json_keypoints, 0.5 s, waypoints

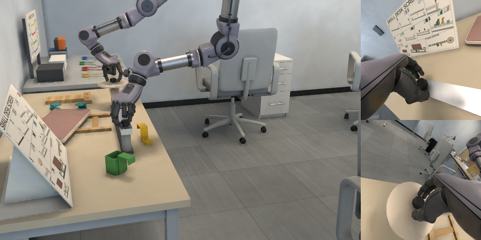R 486 -261 896, 0 -1 -100, -90 44 0, 42, tips 15 18 125, 23 75 126, 5 76 125, -11 40 66, -27 38 59. L 447 274 868, 2 -1 -100, -70 -72 0, 43, tips 15 -18 124, 23 -76 125, 5 -76 125, -11 -40 66, -27 -38 60. Base. Camera 452 1587 1336, -15 -93 -34, -99 16 -1
{"right": {"points": [486.2, -260.2, 1015.9, 513.9, -274.6, 895.9, 457.8, -247.2, 895.9], "thumb": [15.3, 18.1, 124.6], "index": [23.0, 75.4, 125.5], "middle": [5.0, 75.6, 125.0], "ring": [-11.3, 40.3, 65.7], "little": [-27.1, 37.7, 59.3]}, "left": {"points": [444.9, 275.7, 987.5, 425.1, 251.8, 867.5, 468.7, 296.8, 867.7], "thumb": [14.6, -18.0, 124.0], "index": [23.1, -75.5, 125.3], "middle": [5.0, -75.8, 125.3], "ring": [-11.3, -39.7, 65.9], "little": [-27.1, -37.9, 59.6]}, "base": [0.0, 0.0, 0.000]}

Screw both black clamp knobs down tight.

{"right": {"points": [484.0, -260.1, 1016.3, 507.3, -273.3, 896.3, 459.0, -250.0, 896.3], "thumb": [15.3, 23.1, 124.6], "index": [22.5, 70.3, 125.6], "middle": [5.0, 71.6, 125.0], "ring": [-11.6, 40.3, 65.0], "little": [-27.4, 37.8, 58.8]}, "left": {"points": [444.5, 275.1, 987.0, 426.7, 254.9, 866.9, 464.9, 294.6, 867.2], "thumb": [14.6, -22.0, 124.0], "index": [23.1, -71.0, 125.3], "middle": [5.0, -71.2, 125.3], "ring": [-11.4, -39.7, 65.9], "little": [-27.4, -38.0, 59.0]}}
